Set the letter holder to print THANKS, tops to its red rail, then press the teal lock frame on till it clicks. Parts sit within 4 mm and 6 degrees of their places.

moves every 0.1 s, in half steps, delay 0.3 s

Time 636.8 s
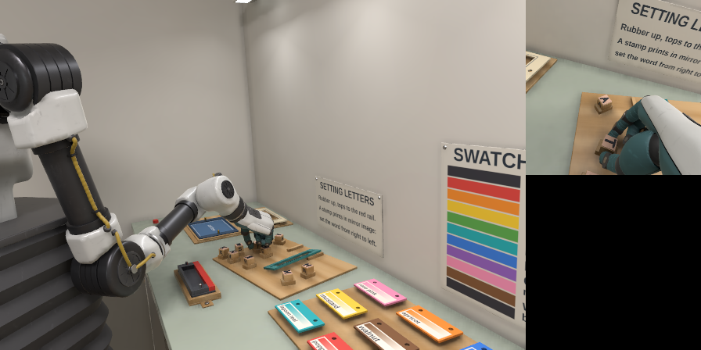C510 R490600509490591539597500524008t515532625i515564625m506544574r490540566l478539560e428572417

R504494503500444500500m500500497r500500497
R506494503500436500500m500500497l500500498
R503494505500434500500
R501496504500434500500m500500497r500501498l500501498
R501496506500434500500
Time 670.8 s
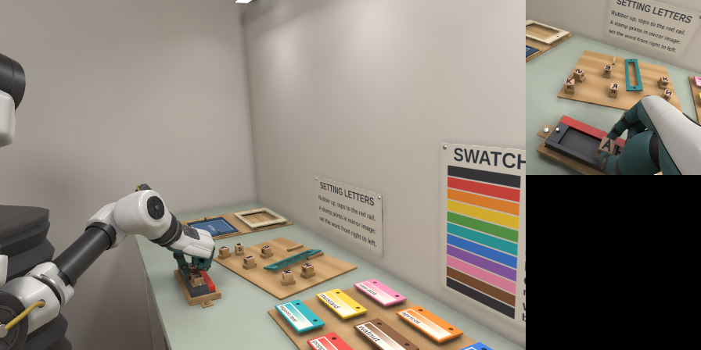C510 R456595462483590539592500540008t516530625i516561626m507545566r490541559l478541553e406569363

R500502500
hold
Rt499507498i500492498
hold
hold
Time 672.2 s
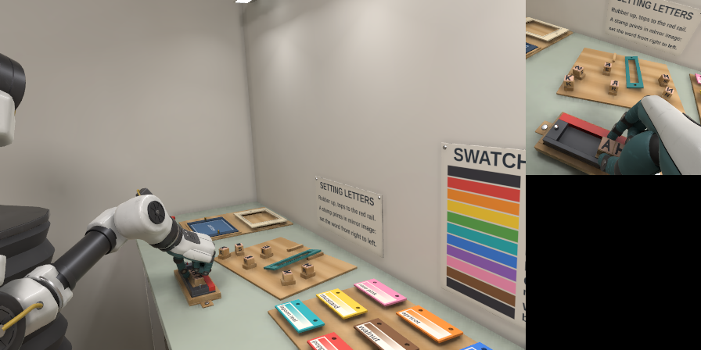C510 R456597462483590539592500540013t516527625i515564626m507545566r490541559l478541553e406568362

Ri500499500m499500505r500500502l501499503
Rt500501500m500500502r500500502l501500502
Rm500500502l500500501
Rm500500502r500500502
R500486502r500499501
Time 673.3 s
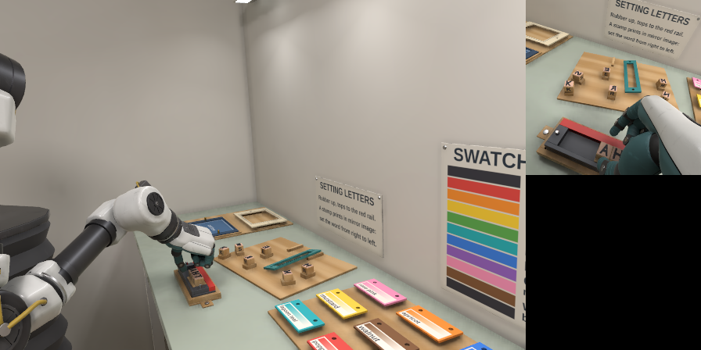C510 R457589462484590540592500538020t515523624i515571626m506544574r490540566l478539559e413567362

R616494494496526499500
R600496495498524498500
R575496498498518498500
R546496500498512500500
hold
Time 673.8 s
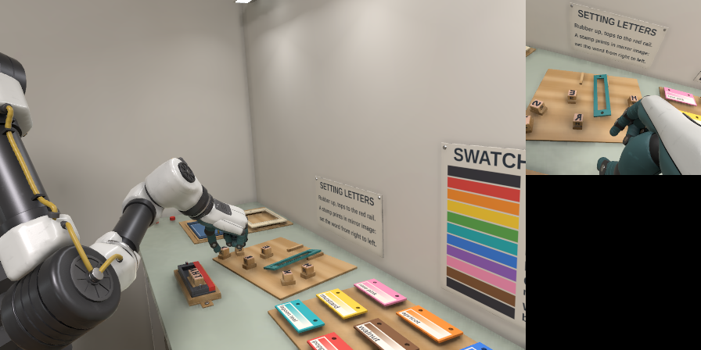C510 R482582460491591540598500521020t515523624i515571626m506544574r490540566l478539559e447551357

R504498501
R498498502500500498500
hold
hold
hold
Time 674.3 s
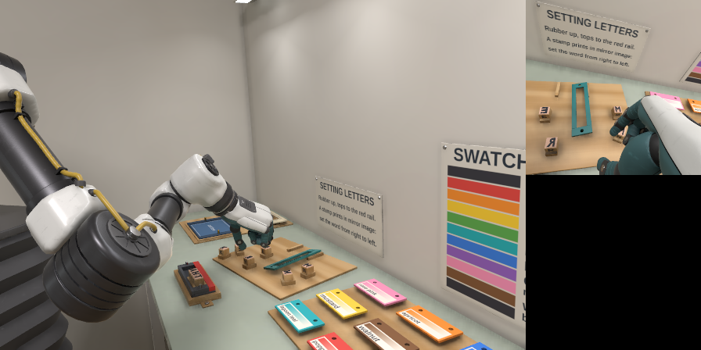C510 R490582460494592540599500514020t515523624i515571626m506544574r490540566l478539559e452547358

hold
hold
R495498503
hold
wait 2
B500498500
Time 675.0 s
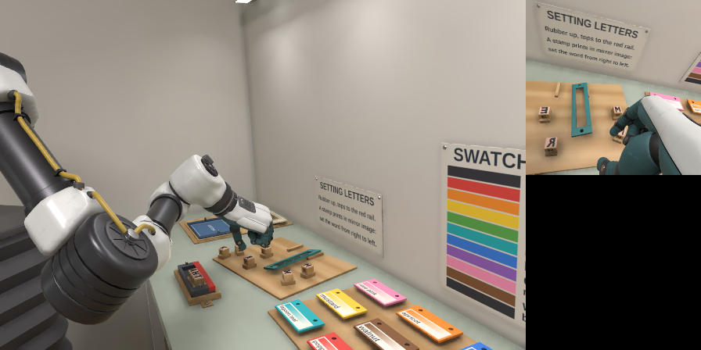C510 R490582460494592540599500514020t515523624i515571626m506544574r490540566l478539559e451548358

B499491501
B498480502
B498469502
B497463502
B497462503
B497466503
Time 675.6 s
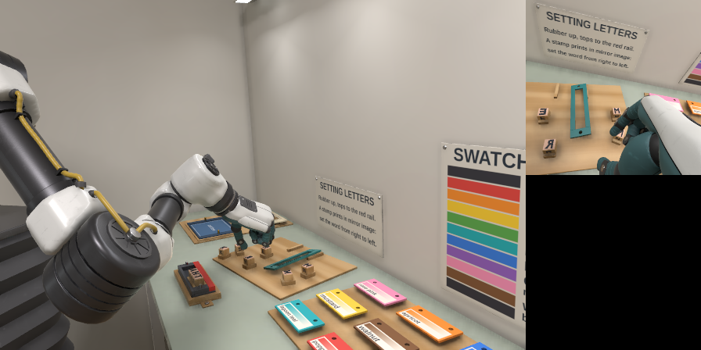C510 R493582459495592540599499515020t515523624i515571626m506544574r490540566l478539559e458548355

B498474502
B499485501
hold
hold
hold
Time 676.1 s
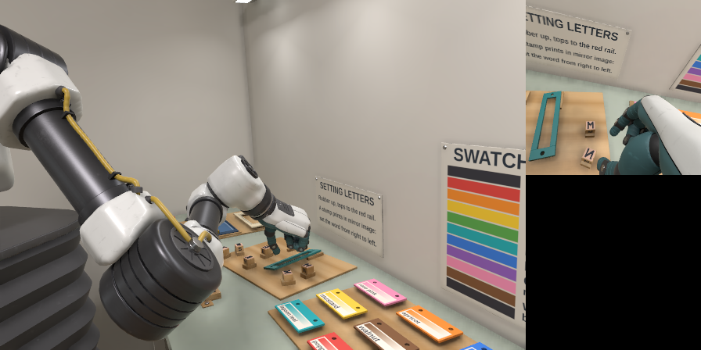C510 R510582451494591540599500516019t515523624i515571626m506544574r490540566l478539559e471549350

hold
R506502499
hold
hold
hold
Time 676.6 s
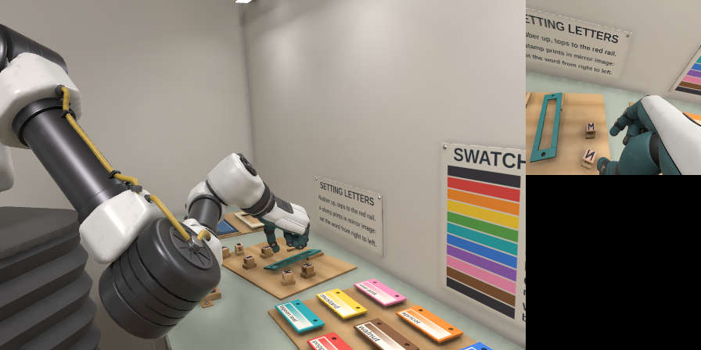C510 R509582452494592540599499516020t515523624i515571626m506544574r490540566l478539559e472548349

hold
R495520509t500503499i501496499
R496544516t500506499i501493499m500500497r500500497l501500498
R493560521t500502500i500497500m500499500r501500500l501500500
R493556523t500503500i500496500m500500498r500500498l501500499
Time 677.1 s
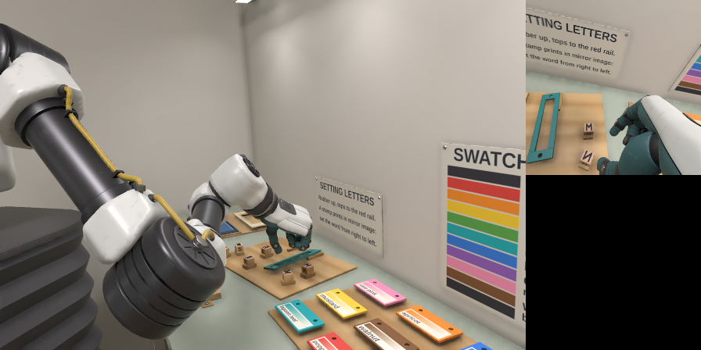C510 R509582452494592540599499516019t515523624i515571626m506544574r490540566l478539559e470550350

R491548521t500498501i500502501m500500502r500500502l500500501
R494538517l500500501
R496530514
R498526512500500500500
R497514508
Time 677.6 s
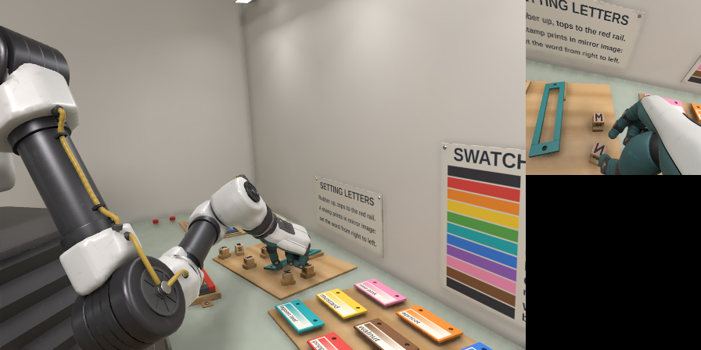C510 R508595456494592540599500516014t515527624i516567626m506543573r490540565l479539559e456563359

R497504506
hold
hold
hold
hold
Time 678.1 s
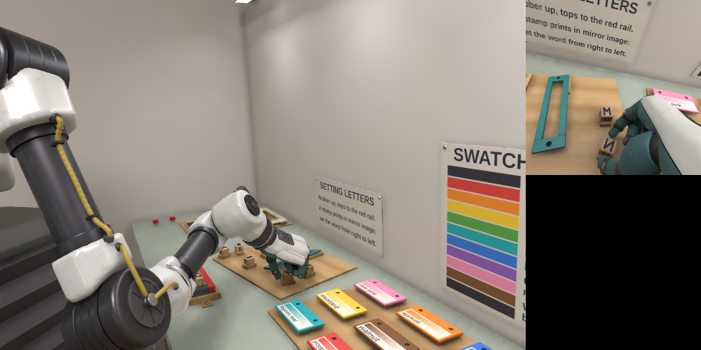C510 R508600458494592540599500516016t515526625i516569626m506543574r490540566l479539559e452565362

hold
R500498500
hold
hold
R498496500
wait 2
R498498502t500506500i500493500
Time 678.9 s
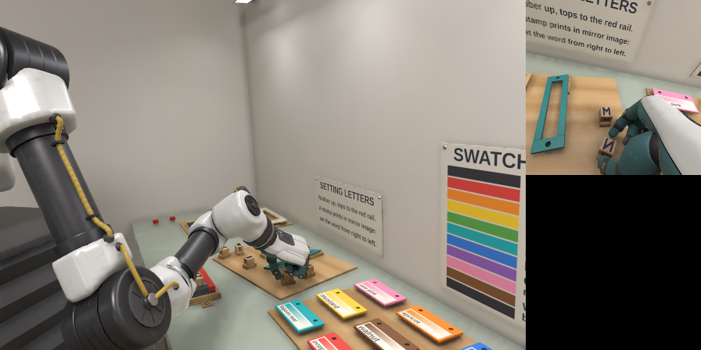C510 R508600458494592540599500516016t515526625i516569626m506543574r490540566l479539559e453565361

hold
Rt500506500i500493500
Rt500505500i501492500
Rt500504499i500494498m500500499r500500499
Rt500506498i501492497m500500497r500500497l500500498
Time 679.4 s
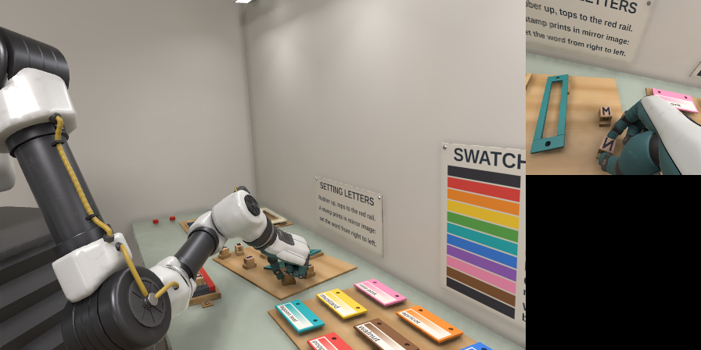C510 R508599458494592540599500516008t515530625i516563626m506543574r490540566l479539559e453565361

R498482502
R498454502i501494498m500500497r500500497l501500497
R492426497i501495498m500500497r500500497
R482414487m500500497r500500497l501501498
R455424472
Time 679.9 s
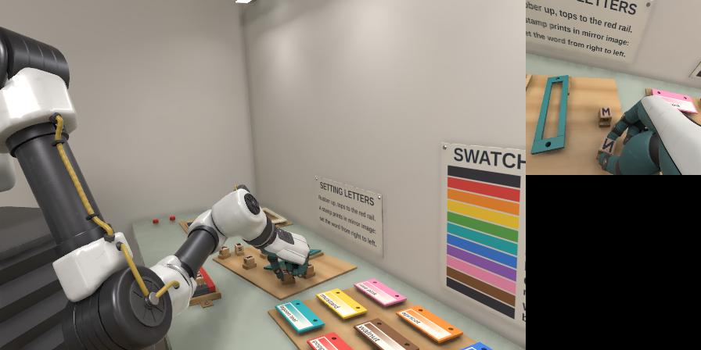C510 R508596458494592540599500516008t515530625i516561626m506544571r490540563l479539557e454564361

R426450452500502500500m500500497r500501498l500501498
R413476442
R426492452
R452496469
R477500489
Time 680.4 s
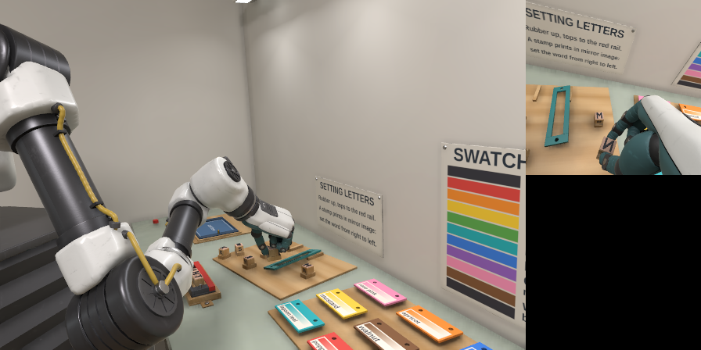C510 R496582450495591540599500515008t515530625i516561625m507544567r490541560l479540554e455560351

hold
hold
hold
hold
hold
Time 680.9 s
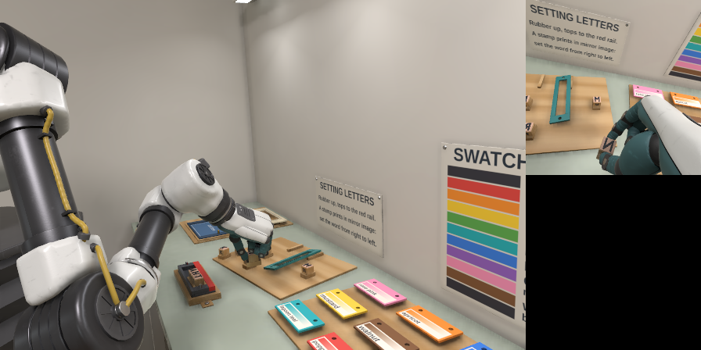C510 R490582445494591540599500515007t515530625i516561625m507544567r490541560l479541554e450560347

R495498503
R495500505
hold
hold
hold
Rt501506498r499501499 B500501501
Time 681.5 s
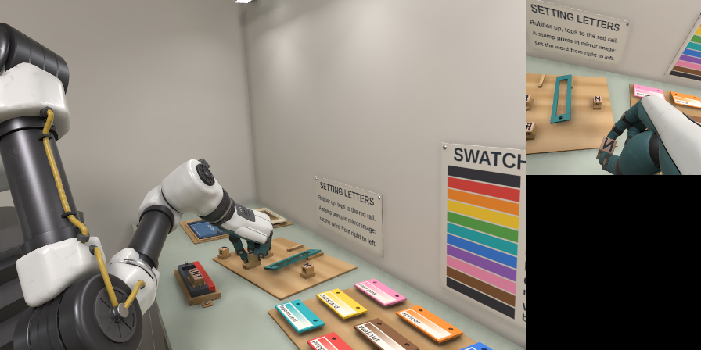C510 R490582446494591540599500515007t515530625i516561625m507544567r490541560l479541554e448561347

B497506510
B492515527
B487524546
B483531559
B482534562
B483533559
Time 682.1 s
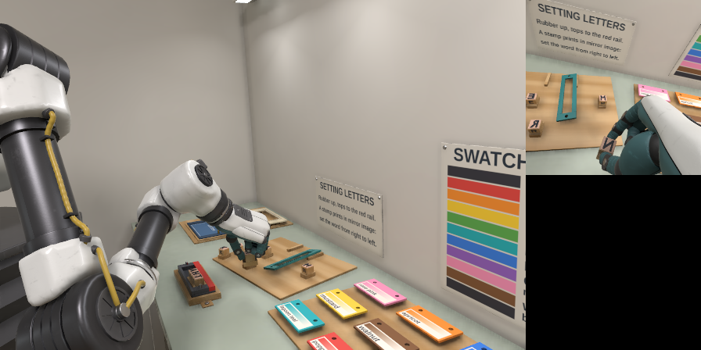C510 R485583451492591540598500520007t515531624i516562625m507544567r490541559l479541554e445562352

B487526548
B492516531
hold
hold
hold
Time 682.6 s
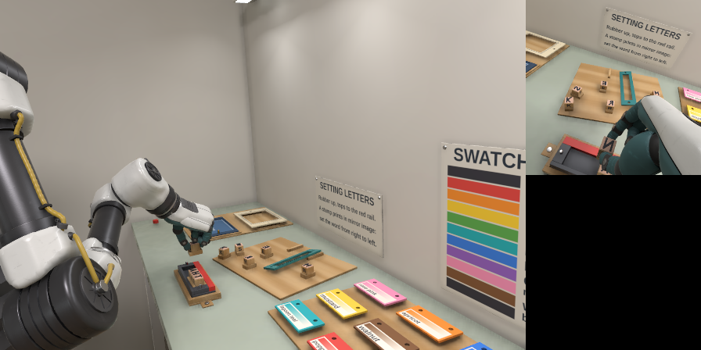C510 R453582467485591538592499538007t515530624i516561625m507544566r490541559l479541554e438561362

hold
hold
R490494501
hold
hold
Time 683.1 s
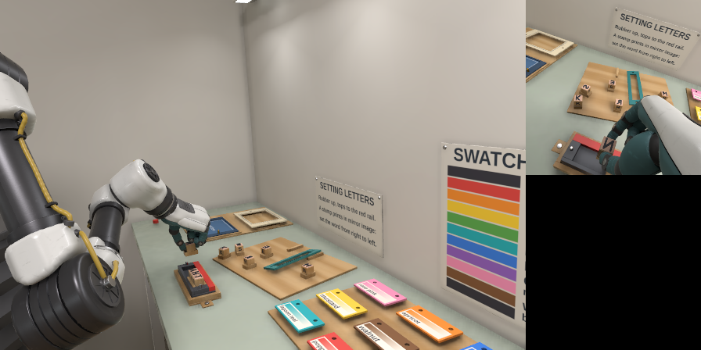C510 R454582468484592537592500539007t515531624i516561625m507544566r490542559l479541554e437561362

hold
R502516502498502502500
R504530501497504504500
R502540500
R500536500500502502500
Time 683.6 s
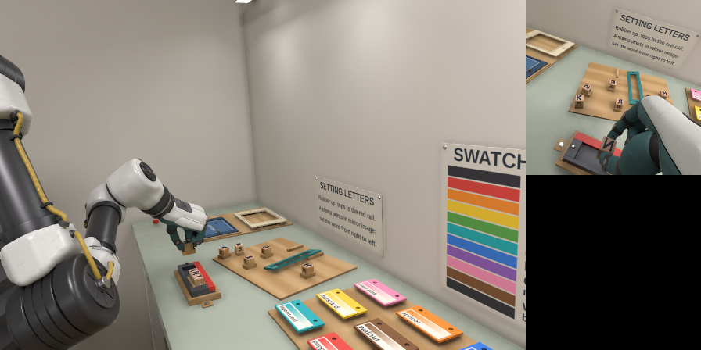C510 R453582468484591537592500539007t515531624i516561625m507544566r490541559l479541554e437561362

R498534500
R498528502
R498518502t502506499i500495499
hold
hold
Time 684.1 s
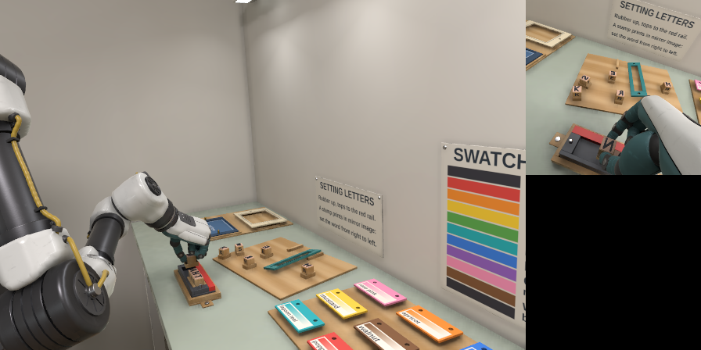C510 R454591467483591537593502537007t515531624i516561625m507544566r490542559l479541554e433562361

hold
hold
hold
R500496502
hold
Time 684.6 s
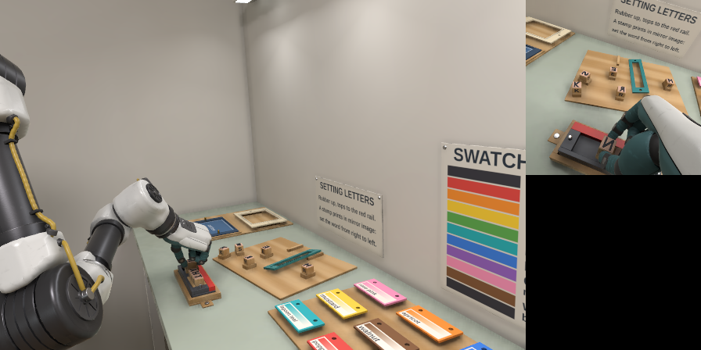C510 R454593468483591537593502537007t517531624i515562626m507544566r490542559l479541554e432563361

hold
Rt499506498i501493498
hold
hold
R496500499499494496500
R494502497497490490500
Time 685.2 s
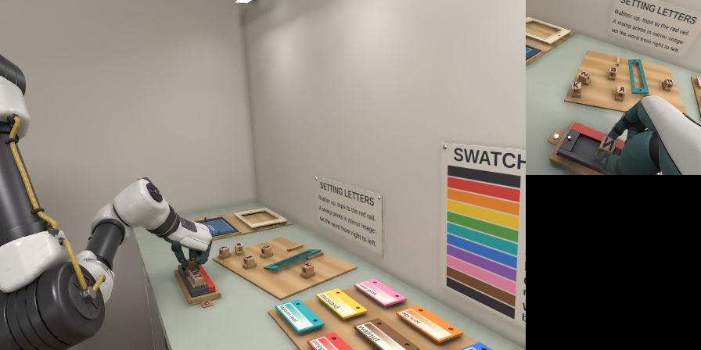C510 R454593468483591537593502537007t516531624i515562626m507544566r490542559l479541554e433562361

R494506499499490492500
R496508501
R498510502
R498510502
R498510500
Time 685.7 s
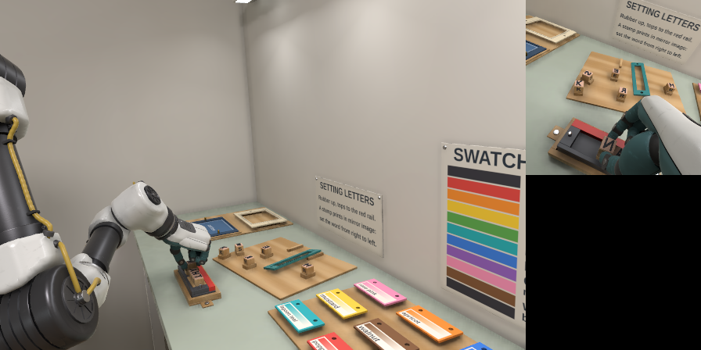C510 R454594467485592535591498542007t515531624i515562626m507544566r490542559l479541554e431563360

R500508500
R500504500
R500502500
hold
hold
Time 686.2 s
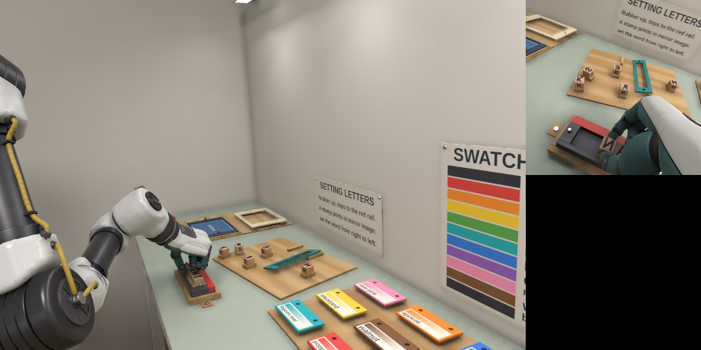C510 R454596467485592536591498542007t516531624i515562626m507544566r490542559l479541554e430563359

R498498500
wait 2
Rt499504499i501495499
Rt499501500i500498500
Rt500499500i500501500
Rt500497500i499503500
Rt500495500i499505500
Rt500493500i500508499m500500502r500500502l500500502
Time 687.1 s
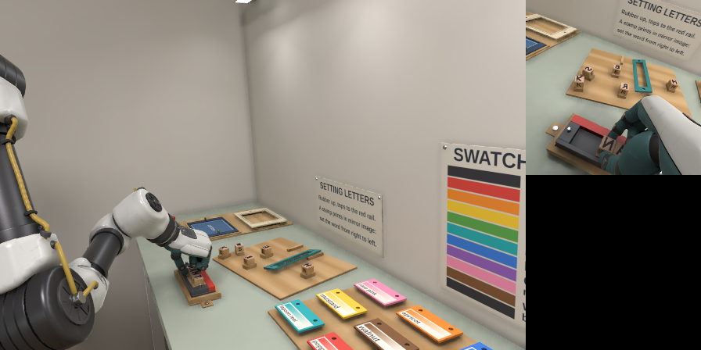C510 R454597467485592535591498542008t516530624i515562626m507544566r490542559l479541554e430563359

Rt499496500i500506499m500501504l500500503
Ri500503500
Rm500501503r500500502
Rr500500502l500500502
Rm499500502r500500502
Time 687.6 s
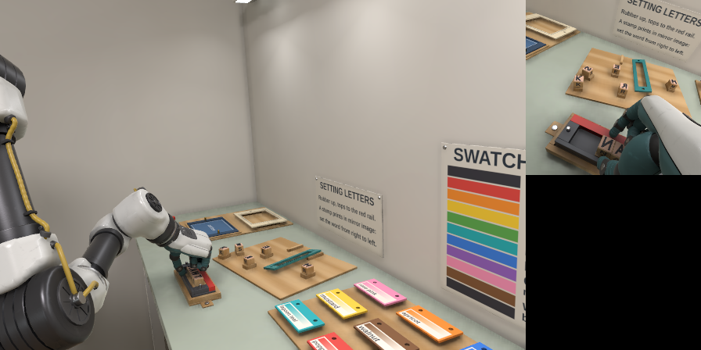C510 R454597466485592535591498542019t515524624i515570625m507544569r490541561l478541556e430563359

R498496502r500500502
R498492502m500500502r500500502l500499501
R497466504
R499438506498504498500m500500501r500499501l501499501
R503422521500520498500m500499501r500499501
R507430535500538500500
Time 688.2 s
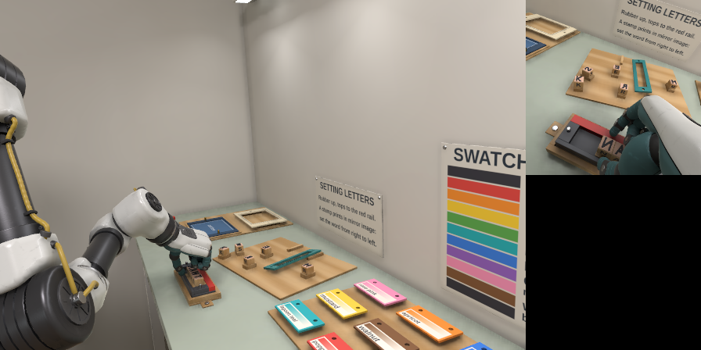C510 R454596466485592535591498542019t515524624i515571626m506544573r490541565l478540559e432562359

R509456552500554502500
R508480560498564502500
R509496564498568502500
R510500562500568500500
R512498562500568500500
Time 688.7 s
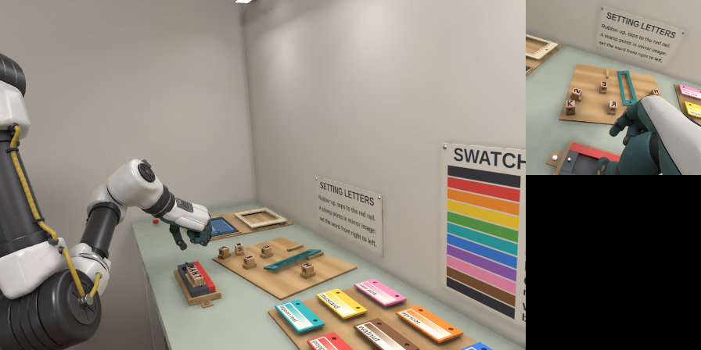C510 R456582473495592538599499517019t515524624i515571626m506544574r490540566l479539559e419572382

R512498560500566500500
R514496560500566500500
R513498556498562500500
R508496545500550500500
R506496533500536500500
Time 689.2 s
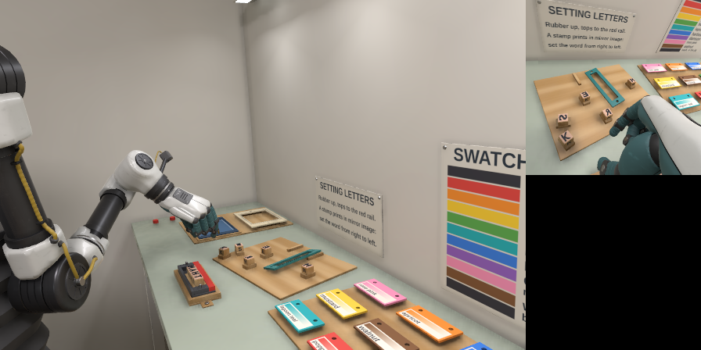C510 R460582488515592535592500462019t515524624i515571626m506543574r490540566l479539559e407571414

R502498514500520500500
hold
hold
R498496498
hold
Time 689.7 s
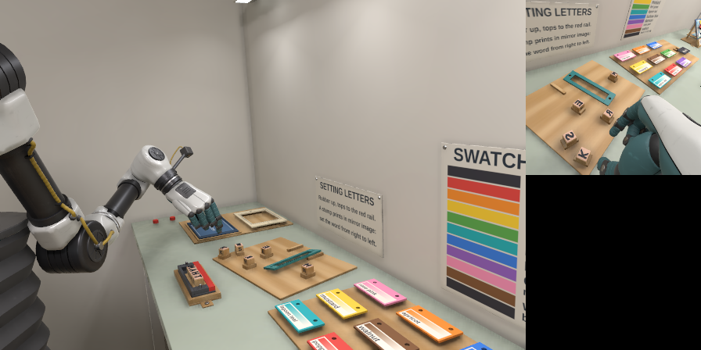C510 R463582496525593528575499434019t515524624i515571626m506543574r490540566l479539559e408565428

hold
hold
R498496498
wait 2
R503518505t500502500i500496499
R510540514t501505499i501493498m500500498r500500498l500500498
R515556520502498500500t500502500i500497499m500500501r500500501l501500500
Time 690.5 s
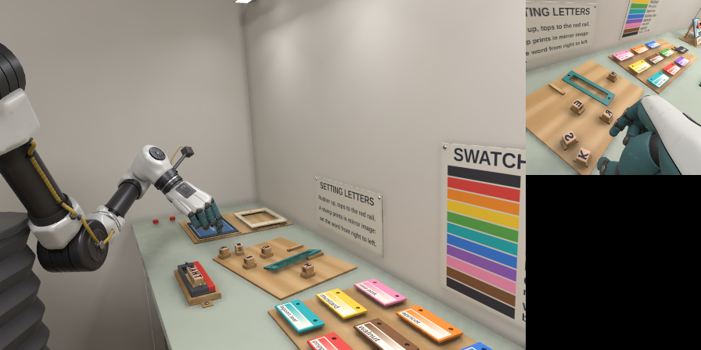C510 R463582496525593528575499434019t515524624i515571626m506543574r490540566l479539559e408565428

R515556522t500504499i500496499m500500498r500500498l500500498
R512546518m500500497r500500497l500500498
R508536513r500500497
R505528509t500497501i500504501m500500502r500500502l500500502
R505524507r500500502l500500502
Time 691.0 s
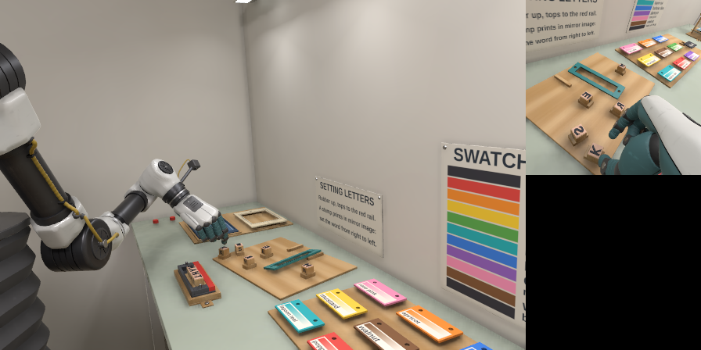C510 R466594500525593529576500435011t515528623i515564624m507543571r490540564l479539557e410565428

R501514504r500500502
Rm500500502r500500502l501500501
R498498498
Rr500500501
hold
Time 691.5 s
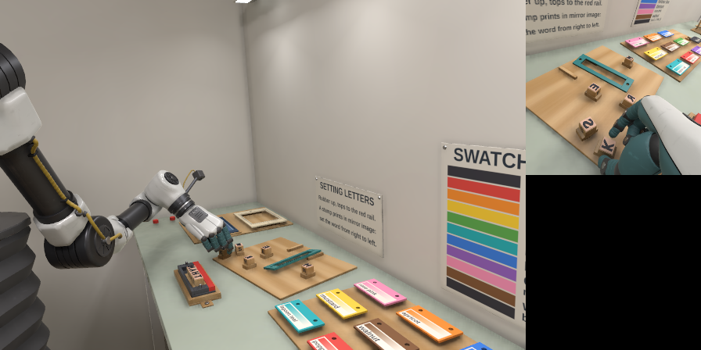C510 R467600502525592529576500435015t515526624i515568625m507543574r490540565l478539559e411564430

hold
Rt500505500i500497500
hold
Ri500497500
Rt500504500i500497500
Ri500497500
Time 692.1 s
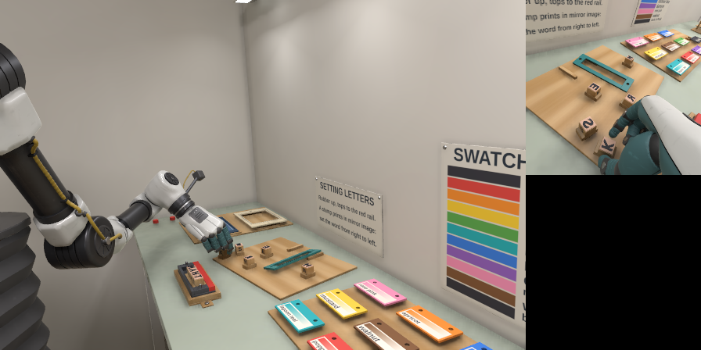C510 R467600502525592529576500435011t515529624i516566625m507543574r490540566l479539560e411564429

Rt500504500i500496500
Rt500501500i500499500
Rt500505498i500496498m500500498r500500498l500500499
R498496500500498500500m500500497r500500497l500500497
R498494498500486500500t500507498i500494499m500500497r500500497
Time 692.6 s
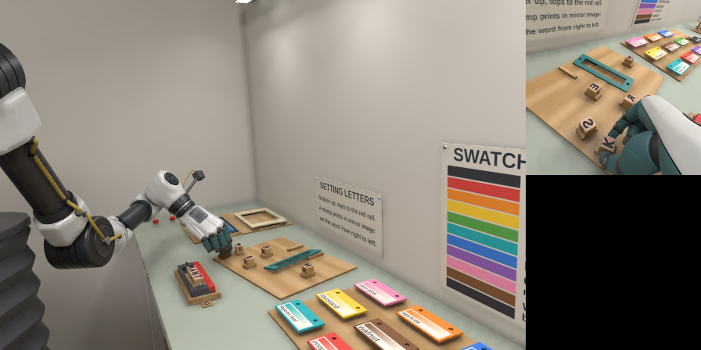C510 R467600502525592529576500435007t515531625i515564626m507543574r490540566l479539560e411564429

R498494498500468500500m500500497r500500497l501500497
R501494496500452500500i501494499m500500497r500500497
R501494496500440500500t501505499m500500497l500501498
R503492496500436500500
R501494496500434500500m500500497r500501498l500501499
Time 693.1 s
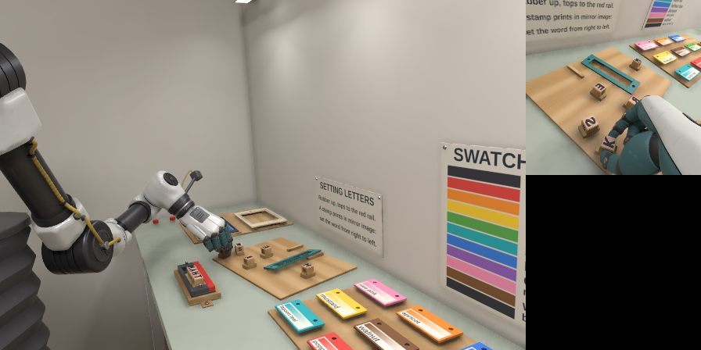C510 R467599502519593533586500449006t515533624i515564625m507543570r490540562l479539556e411567424

R502494498500434498500
R502496498500434498500
R502496498500434500500
R502498498500434500500
R502498500500434500500
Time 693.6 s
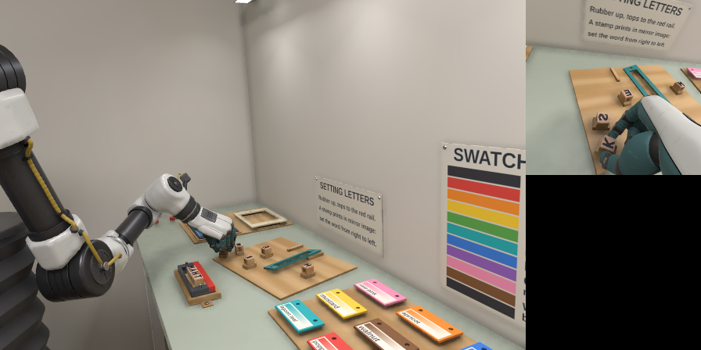C510 R468599502500593537600500501007t515532624i515563625m507543566r490541559l479541554e419571408

R502498500502434500500
R502496502502434500500
R502498502500436500500
R502498502500446500500
R500500502500462500500t500505499i500496499r500501499
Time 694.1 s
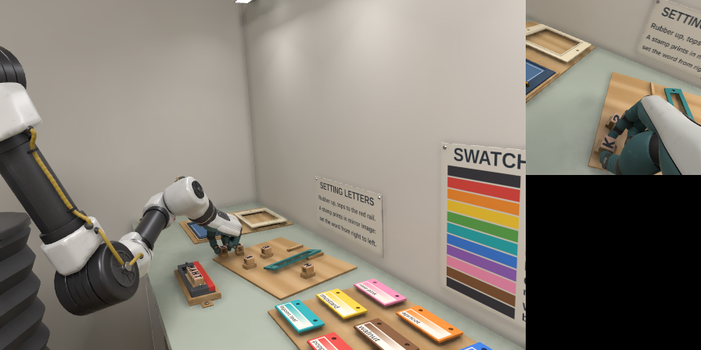C510 R468599502480593532585500553007t515532624i515563625m507543566r490541559l479541554e435567396

R500498500500480502500t500502500i500499500r500501500
R498498500500492502500t500499500i500501500r500499500
R498496500500498500500t500497500i500503500r500499500
Rt500495500i500505500
Rt500490500i500509500m500500502r500500502l500500502
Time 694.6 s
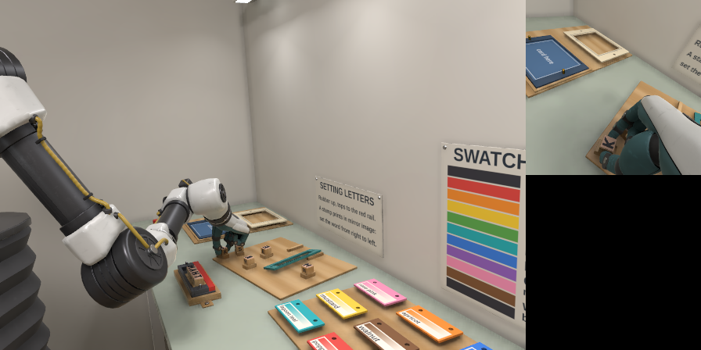C510 R468599502471593525566500575008t515531625i515564625m507543566r490541559l479541554e445563393

Ri500507500r500500504l500500503
Ri500504500m499500506
Rm499500506r499501503
Rr500500502l500500502
Rr500500502
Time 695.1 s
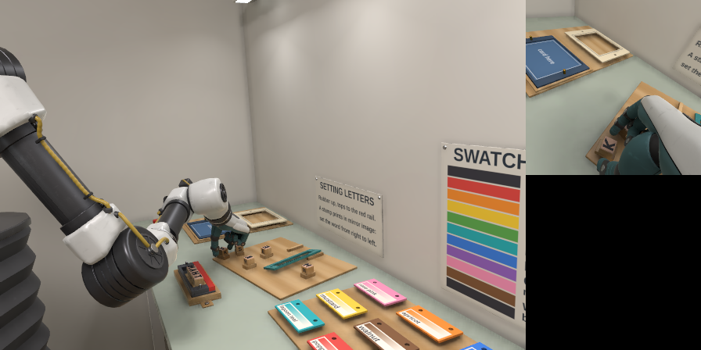C510 R468599502472593525566500575022t515521624i515573625m507543569r490540563l478540557e444563393

Rm500500501l500499501
R498496500500502500500r500500501
R498496500500516500500l500499501
R496496499500532500500
R494496497500550500500l501500501
R492498497500560500500
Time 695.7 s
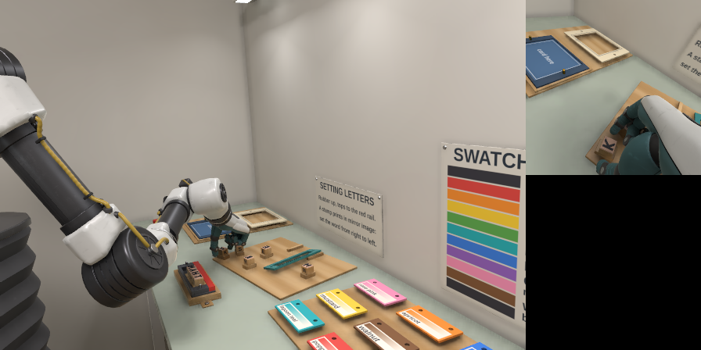C510 R468599502472593525568500573023t515520624i515573625m506543574r490540565l478540559e444563394

R492498497500566500500
R492498499500566498500
R494498499500566498500
R494498499500566500500
R494498499500568500500
